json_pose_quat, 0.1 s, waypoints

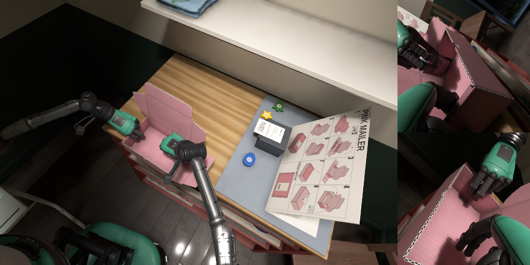R 533 -205 914, 20 -6 -98, 28 96 0, 34, tips 16 22 125, 24 71 125, 6 72 125, -10 39 64, -21 39 61. L 573 -12 887, 33 -14 -93, 25 97 -5, 3, tips 14 -44 121, 23 -62 124, 5 -63 123, -10 -43 56, -22 -41 51. Base. Camera 250 -365 1640, 49 12 -87, 33 -94 6
{"right": {"position": [0.533, -0.205, 0.914], "rotation": [0.102, 0.140, 0.985, -0.017], "gripper": 0.034, "thumb": [0.016, 0.022, 0.125], "index": [0.024, 0.071, 0.125], "middle": [0.006, 0.072, 0.125], "ring": [-0.010, 0.039, 0.064], "little": [-0.021, 0.039, 0.061]}, "left": {"position": [0.573, -0.012, 0.887], "rotation": [0.176, 0.117, 0.976, -0.048], "gripper": 0.003, "thumb": [0.014, -0.044, 0.121], "index": [0.023, -0.062, 0.124], "middle": [0.005, -0.063, 0.123], "ring": [-0.010, -0.043, 0.056], "little": [-0.022, -0.041, 0.051]}, "base": [0.000, 0.000, 0.000]}

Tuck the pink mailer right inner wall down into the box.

{"right": {"position": [0.527, -0.215, 0.947], "rotation": [0.085, 0.140, 0.986, -0.016], "thumb": [0.015, 0.022, 0.124], "ring": [-0.010, 0.039, 0.065], "little": [-0.021, 0.039, 0.060]}, "left": {"position": [0.573, -0.011, 0.878], "rotation": [0.171, 0.118, 0.977, -0.044], "gripper": 0.001, "thumb": [0.020, -0.072, 0.106], "index": [0.021, -0.049, 0.119], "middle": [0.006, -0.049, 0.117], "ring": [-0.010, -0.042, 0.056], "little": [-0.021, -0.041, 0.051]}, "base": [0.000, 0.000, -0.001]}
